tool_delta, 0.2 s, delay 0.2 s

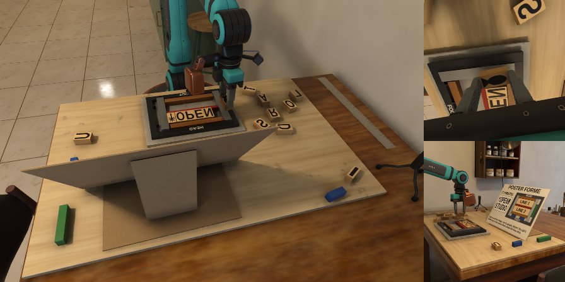R 62 498 680, 1 100 0, 35 0 -94, 47. Camera 593, 2 71 70, 100 -3 0

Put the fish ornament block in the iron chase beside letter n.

R472496508501499512485
